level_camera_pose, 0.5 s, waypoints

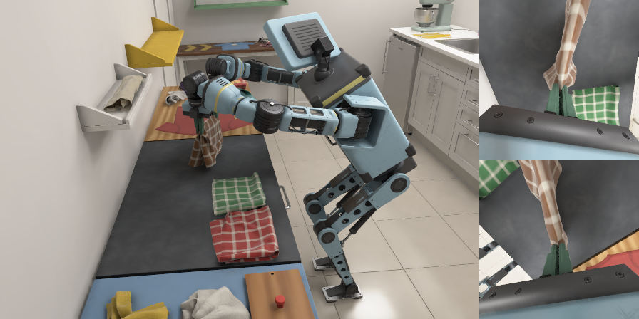R -132 613 1600, -9 99 -10, -95 -5 31, 3. L -185 615 1434, -1 99 11, 95 5 -30, 4. Base. Camera 1600, -2 46 89, 100 4 0
R467653650491599490405495531003 L454654608499599511595505470004 B500500500

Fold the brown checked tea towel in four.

R453655652491599489400491498001 L454655607491599512600509501000
